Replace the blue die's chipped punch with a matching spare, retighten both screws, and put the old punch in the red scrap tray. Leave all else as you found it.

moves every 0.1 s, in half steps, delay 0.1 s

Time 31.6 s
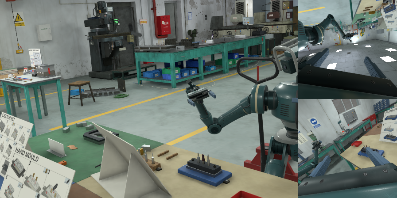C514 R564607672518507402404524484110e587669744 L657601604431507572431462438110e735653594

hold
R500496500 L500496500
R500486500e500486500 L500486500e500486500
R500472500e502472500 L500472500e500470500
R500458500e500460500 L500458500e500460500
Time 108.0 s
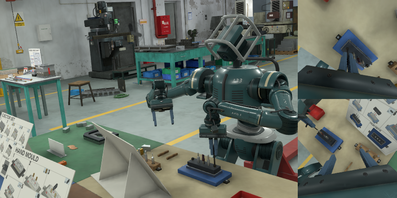C514 R506625638503579439400500495074e496618738 L557646583500600499401500511005e625607556

L500500500502388501500
L500500500500390500500e504494498
L499500502500400500500
L499494502499442502500
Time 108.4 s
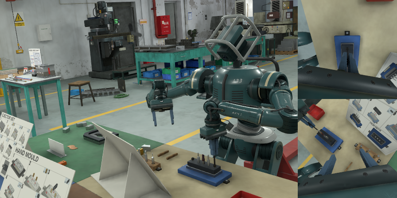C514 R506625639503579439400500495074e495618738 L558646583500600500424500435005e626606556

L499488502499496502500
L500488500502552501500
L500494500502590501500
L500500500500606500500
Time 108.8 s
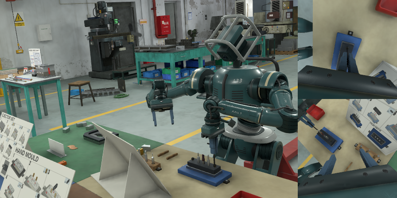C514 R506625639503579439400500495074e495618738 L557644584500600500418500443005e626605556

L500500500500608500500e498490499
L500500500500608500500
L500500500500608500500
L500500500500608500500
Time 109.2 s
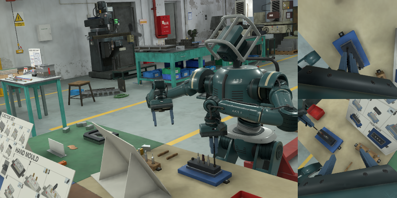C514 R506625639503579439400500495074e495619738 L557644584500600500402500519005e626604555

L500500500500608500500
L502500501500608500500e504490498
L502500501500610500500
L500500500500610500500
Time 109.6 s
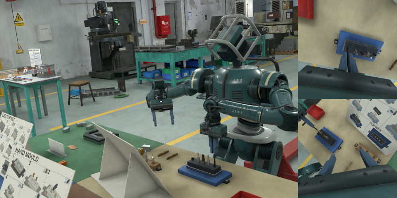C514 R506625638503579439400500495074e495618737 L558644584500600500446500584005e626602555

L500500500500608500500
L500500500500608500500
L500500500500610500500
L500500500500610500500e501488498
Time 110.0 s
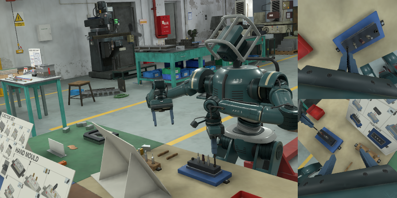C514 R506625639503579439400500495074e495618738 L558644584500600500523500597005e626602555

L500498500500610500500
L500498500500608500500
L500500500500608500500
L500500500500608500500
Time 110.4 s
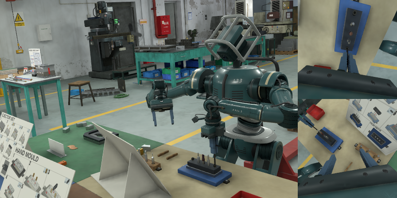C514 R506625639503579439400500495074e495618738 L558644584500600500587500550005e626601555

L500500500500610500500
L500500500500610500500
L500500500500608500500e504492498
L500500500500608500500
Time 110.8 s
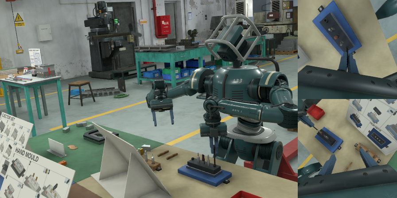C514 R506625639503579439400500495074e495619737 L558644584500600500596500471005e626600555

L500500500500608500500
L500500500500610500500
L500500500500602500500
L500502500500564500500
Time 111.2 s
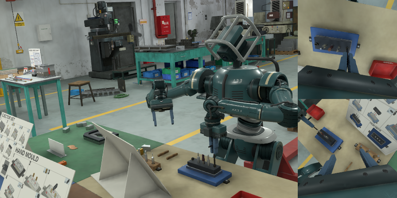C514 R506625639503579439400500495074e495619737 L558644584500600500546500411005e626600555

L500504500502524501500
L500508500
L500510500
hold
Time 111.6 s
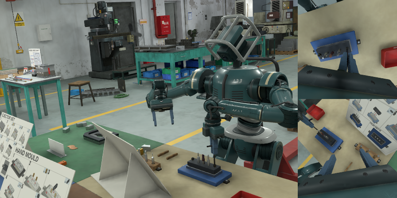C514 R506625639503579439400500495074e495619737 L558645584500600500528500404005e627600555

hold
hold
L499500502500456500500e497494501
L499500502500412500500
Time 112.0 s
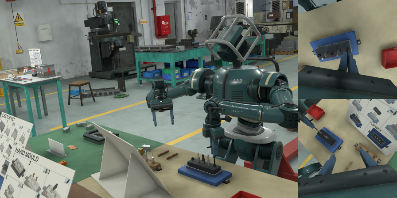C514 R506625638503579439400500495074e495618737 L558646584500600500540500408005e626600555

L499500502500394500500
L499500502500392500500
L499500502500392500500
L497500501500394500500
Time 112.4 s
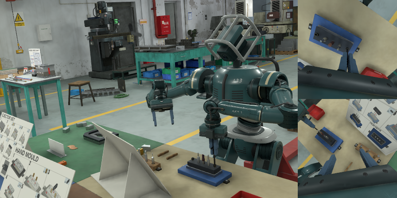C514 R506625638503579439400500495074e496618738 L557646584500600500593500464005e626601555

L497500501500394500500e497498501
L497500501500392500500
L498500499499392502500
L498500499499392502500
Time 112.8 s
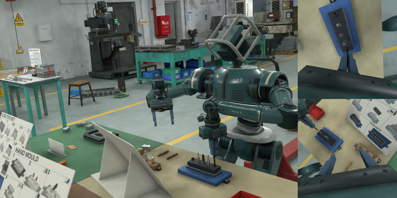C514 R506625638503579439400500495074e496618738 L557646584501600500591500541005e625602555

L498500499499392502500
L498500499500392500500e500502500
L498500499500394500500
L498500499499394502500
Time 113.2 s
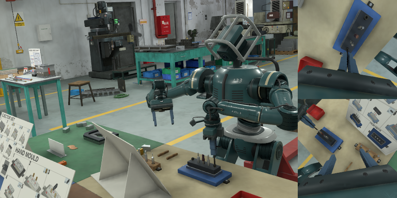C514 R506625639503579439400500495074e496618738 L557646584501600500534500594005e625603555

L500500500499392502500
L500500500499392502500e503502499
L500500500502392501500
L500500500502392501500
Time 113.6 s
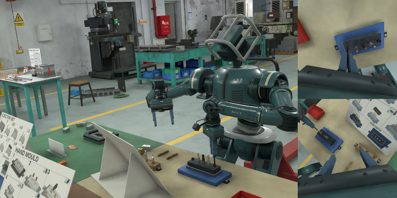C514 R506625639503579439400500495074e495618738 L557646583500600500456500590005e626604555

L500500500500394500500
L500500500500394500500
L500500500500392500500e503502499
L500500500499392502500
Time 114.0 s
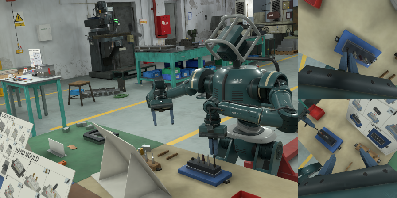C514 R506625638503579439400500495074e495618738 L557646583500600500405500531005e625605556

L500500500499392502500
L500500500500392500500
L500500500500394500500
L499500502499400502500e503502499
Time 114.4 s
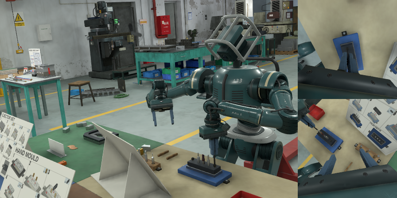C514 R506625639503579439400500495074e495618738 L557646583500600500411500454005e625607556

L502500501499438502500
L500500500500478500500
L500500500500496500500
hold
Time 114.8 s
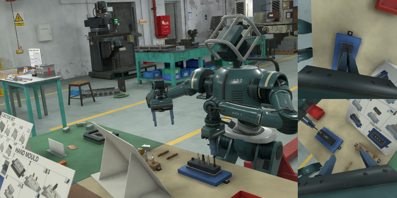C514 R506625639503579439400500495074e495618738 L557646583500600500427500431005e626606556

hold
L500496500500504500500
L500490500500506500500
L502472497502508501500
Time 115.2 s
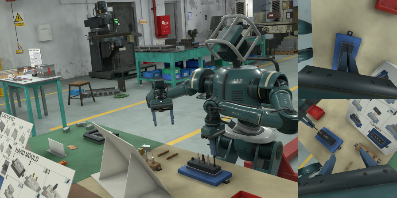C514 R506625638503579439400500495074e495618738 L558645583500600500426500433005e626606556

L508454491501510503500e511470493
R504502498502498501500 L520442479501506510500e542454485
R511504490503496502500 L531440467503502518500e573462483
R525512473511490504500 L544452454506502529500
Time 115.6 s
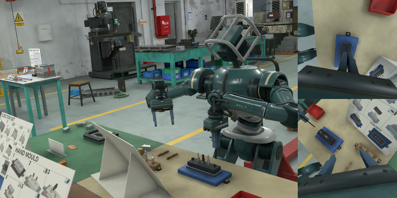C514 R507626638504580440400499493074e495619736 L561634579492600501423494436005e634599553

R541520455521482508500 L553468443507500539500
R558530439529474510500 L559480437505500545500
R569534427535470512500 L560482436506500548500
R573536425537468513500 L558484439505500545500
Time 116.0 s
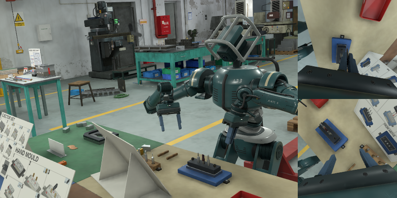C514 R519632625507590458403496476074e492621709 L573628567461592505428473436005e667599557

R573536425536466514500e514462357 L555486444506500541500
R570536426534466513500e518436369 L543488456504498533500
R567536428534468513500e530432376 L527490470503498523500
R562540432531470511500e547448383 L512496484
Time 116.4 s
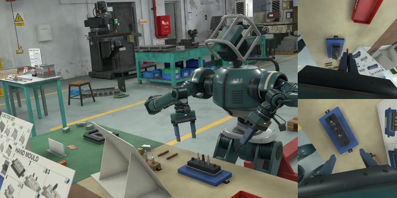C514 R534640609504599485413496452074e497610680 L583625557440580507437458435005e689594567

R557542436525472508500e555470400 L504500493501500503500
R545548448516474505500
R536550459508478502500
R524540472502484501500
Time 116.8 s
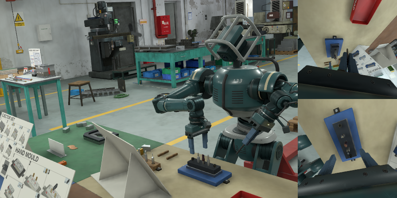C514 R543648599500600500422500437074e506606665 L583625556439579507437457435005e689594568

R514528485500490500500
R504514493498494499500
hold
R500500500
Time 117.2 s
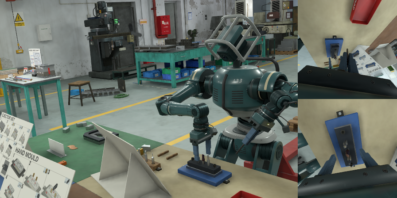C514 R546653595500600500427500431074e510608661 L583625556439579507437457435005e689594568

hold
hold
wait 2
R501508498500500500497
R501516498500500500491
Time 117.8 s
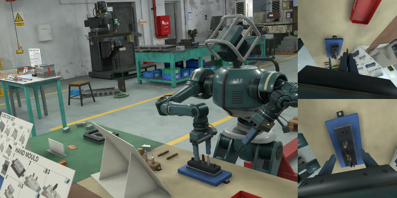C514 R546653596500600500427500432073e510608661 L583625556439579507437457435005e689594568

R501528498
R499536497500502500500
R499538497
R501534498
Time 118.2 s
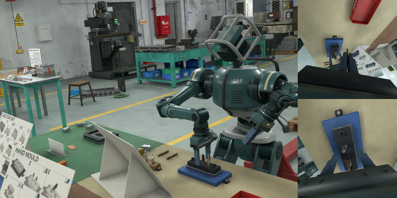C514 R546660595500600500427500432065e511611661 L583625556439579507437458435005e689594568

R501524498
R500514500
R500508500
hold
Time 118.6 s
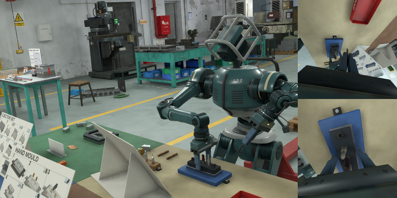C514 R546665595500600500427500432065e511613661 L583625556439579507437457435005e689594568

hold
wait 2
R500500500500500500460
R500500500500500500460
R500500500500500500460
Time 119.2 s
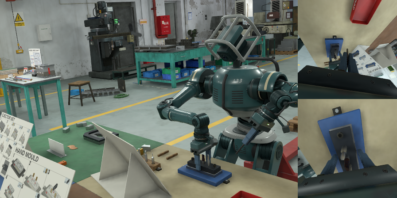C514 R546665595500600500427500432055e511614661 L583625556439579507437458435005e689594568

R500500500500500500460
R500500500500500500490
R500500500500500500490
R500500500500500500490
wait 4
R500494500
R500488500
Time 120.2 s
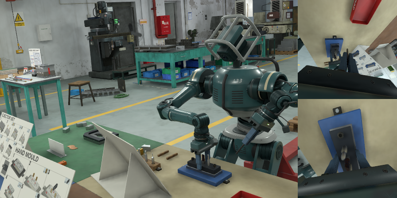C514 R546665595500600500427500432050e511614661 L583625556439579507437457435005e689594568

R500484500
R498480499
hold
R500488500
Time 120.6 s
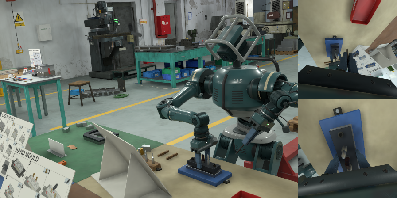C514 R546663595500600500427500432050e511613661 L583625556439579507437458435005e689594568

R500484500
hold
hold
hold
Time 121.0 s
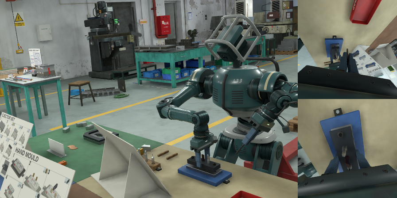C514 R546662595500600500427500432050e511612661 L583625556439579507437458435005e689594568

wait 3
R500486500
R500478500
R500464500
R500452500
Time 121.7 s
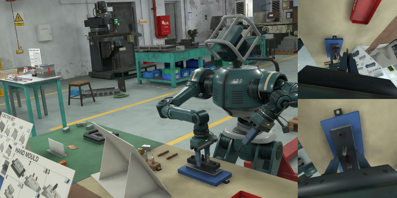C514 R546660595500600500427500432050e511611661 L583625556439579507437458435005e689594568

R500440500
R503432502
R513428510
R524432522e495458497
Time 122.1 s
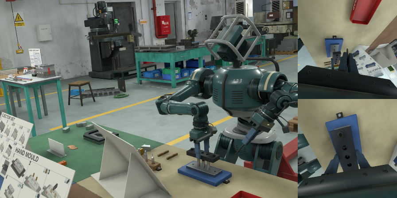C514 R546648595500600500427500432050e510604660 L583625556439579507437458435005e689594568

R544452540e492464502
R559478557e490464505
R569506565e491484507
R568524562e499506502
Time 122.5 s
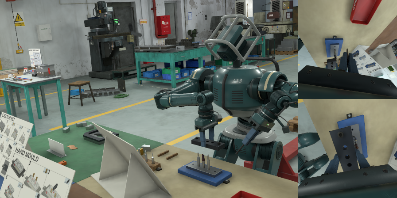C514 R556641604500600499427499432050e508598661 L583625556439579507437458435005e689593568

R555548552e505528499
R538564537e502536504
R523578521e504544505 L499500502
R511582509e506544506
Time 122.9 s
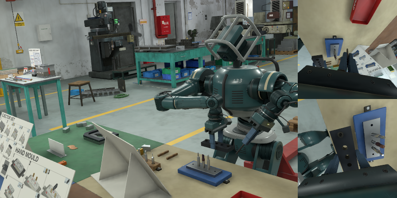C514 R567654614500600500427500432050e509606662 L583625556439579507437458435005e689593568

R504576505e506538506
R501562503e507530504
R502542501e505522503
R502524501e503512502
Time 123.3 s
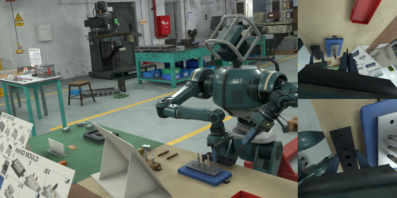C514 R567671615500600500427500432050e510614663 L583625556439579507437458435005e689593568

R500510500e502506501
R500504500e500502500
R500498500
hold
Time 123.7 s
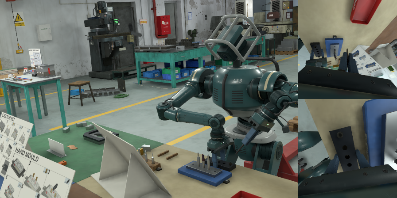C514 R567674615500600500427500432050e510615663 L583625557439579507437458435005e689594568

hold
R500498500
R500500500
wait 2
R500504500501500498514
R500500500
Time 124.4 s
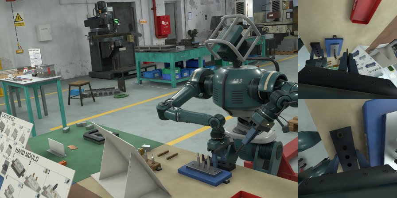C514 R567674615500600499427499432050e510615663 L583625557439579507437457435005e689593568

hold
hold
hold
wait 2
R500490500
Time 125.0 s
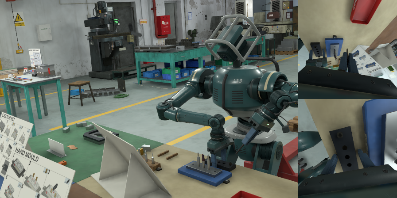C514 R567674615500600500427500432064e510615663 L583625557439579507437458435005e689594568

R500476500500504500500
R498456499497516501500
R496442495492528502495
R488438488482544503500
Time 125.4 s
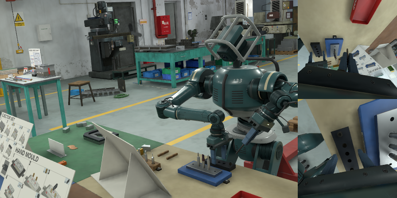C514 R567665614500600497420498441060e509611663 L583625557439579507437457435005e689594568

R483442483474558505490
R477448479466564505500
R474454477459566506491
R471458475457566509500
